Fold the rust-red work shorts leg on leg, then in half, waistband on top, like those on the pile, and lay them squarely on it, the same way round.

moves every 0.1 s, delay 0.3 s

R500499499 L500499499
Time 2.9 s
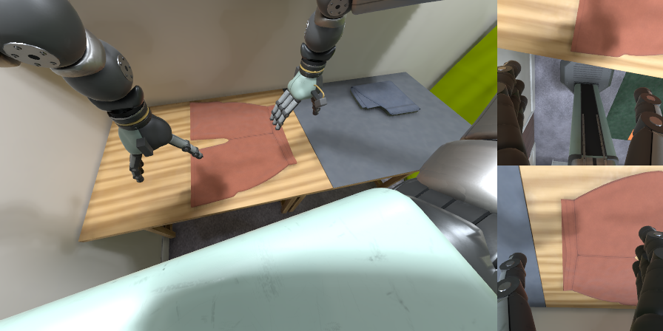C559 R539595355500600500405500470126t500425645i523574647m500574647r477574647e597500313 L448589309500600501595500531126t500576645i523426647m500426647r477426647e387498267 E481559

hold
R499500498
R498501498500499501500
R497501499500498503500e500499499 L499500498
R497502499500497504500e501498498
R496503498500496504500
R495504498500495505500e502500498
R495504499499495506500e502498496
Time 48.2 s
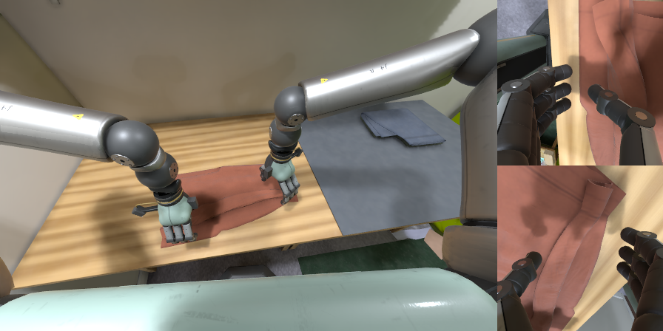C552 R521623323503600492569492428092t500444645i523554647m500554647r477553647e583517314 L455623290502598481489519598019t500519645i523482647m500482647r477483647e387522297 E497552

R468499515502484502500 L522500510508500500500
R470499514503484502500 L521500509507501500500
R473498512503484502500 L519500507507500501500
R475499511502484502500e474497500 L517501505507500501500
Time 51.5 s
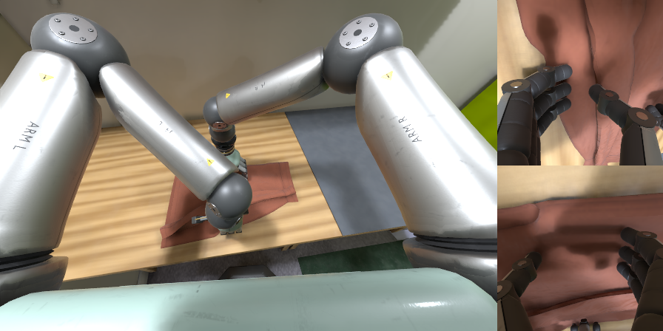C552 R480635343501600499599499511092t500444645i523554647m500554647r477554647e540523319 L485635302497595530489470595020t500520645i523482647m500482647r477482647e442522316 E497552

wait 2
L500500499
L500501499
L500502499
hold
L500502499
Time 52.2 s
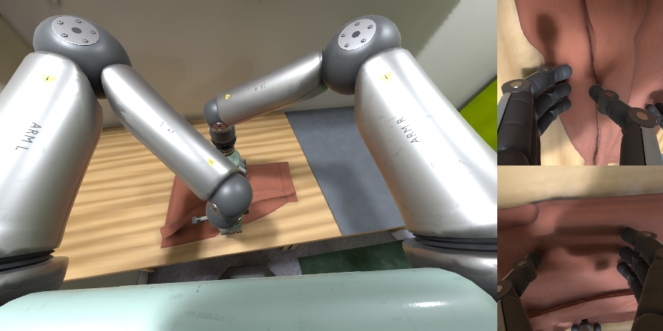C552 R480635343501600500599499511092t500444645i523554647m500554647r477554647e540523319 L485635303497595530489469595020t500520645i523482647m500482647r477482647e442523316 E497552

L500502499
L500502499
L500502499r500499500
Lr500498500
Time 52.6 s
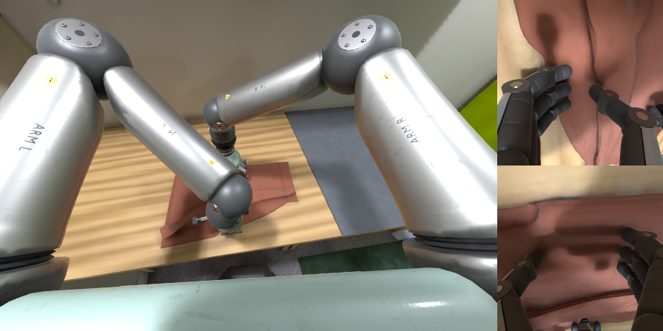C552 R480635343501600500599499511092t500444645i523554647m500554647r477554647e540523319 L485636303497595530489470595019t500520645i523482646m500482646r477483647e442523316 E497552

hold
Li500498501m500498501r500497501
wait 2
Lr500497501
Li500497501m500497501r500496501
R501500500 L500502500
Lr500496502
R500500500
R500501501 Li500497501m500497501r500496502
R500501503 L500502499t500500501
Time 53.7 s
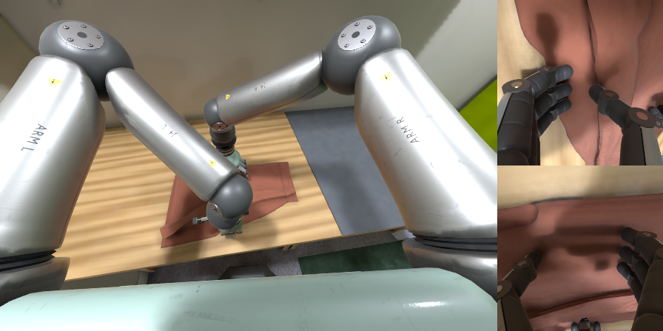C552 R480636343501600500599499511092t500444645i523554647m500554647r477554647e540523319 L485636303497595530489470595019t500520645i523483646m500483646r477483646e442524316 E497552

R500500504 Lr500495502
R499500504 L500501499
R499500504 Li500496501m500496502
R499500504 L500502499
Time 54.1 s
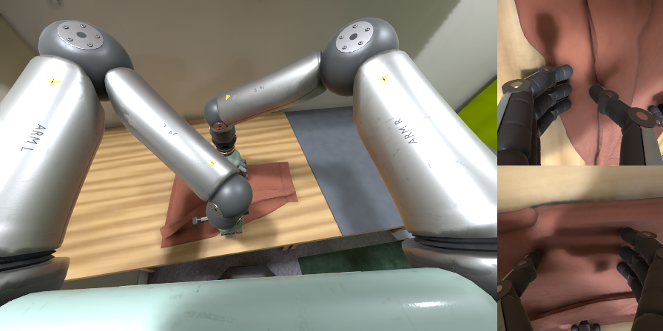C552 R480636345501600499599499511092t500444645i523554647m500554647r477554647e539524319 L485636303497595530489470595019t500520645i523483646m500483646r477483646e442524316 E497552

R500500504
R500500504 Lt500500499
R500500504 Lr500495501
R500501504 L500502499
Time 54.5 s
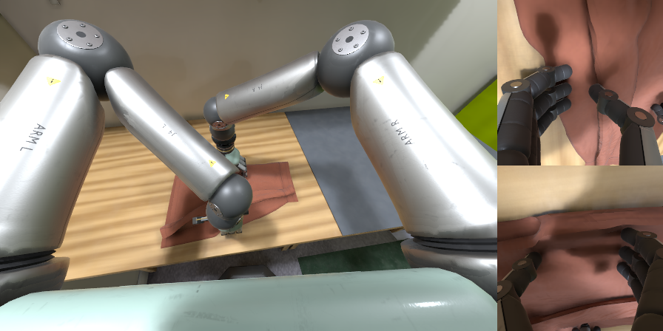C552 R480636347501600499599499511092t500444645i523554647m500554647r477554647e538525319 L485636303497595530489470595019t500520646i523482647m500482647r477483647e442524316 E497552

R500501504i500500499
R500500503
Rr500501500 Lr500495502
Li500498501m500496501
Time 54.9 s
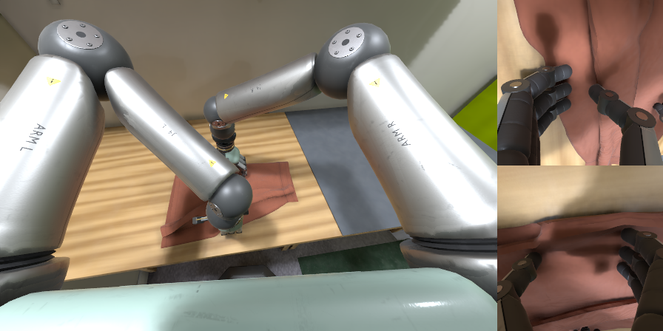C552 R480637349501600499599499511092t500444645i523554647m500554647r477554647e538525319 L485636303497595530489470595019t500520645i523482647m500482647r477482646e442524316 E497552

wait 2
R500500500 L500501499
R500500501
R500500503 L500502499
R500500503i500500501 Lr500495501
R500500503 Lm500497501
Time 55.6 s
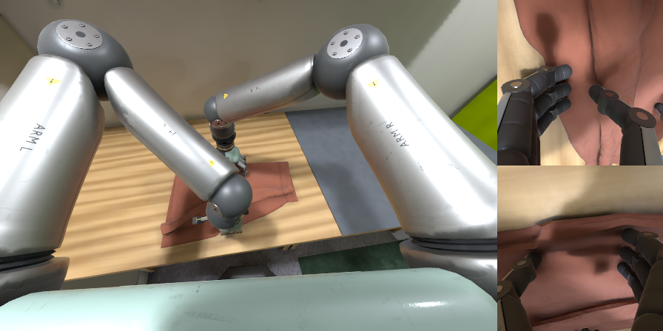C552 R479637349501600499599499511093t500444645i523554646m500554647r477554647e537526319 L485636303497595530489470595020t500520645i523482647m500482647r477482647e442523316 E497552

R500500503t500501500
R500500503m500500499r500501499
R500500503
R500500502
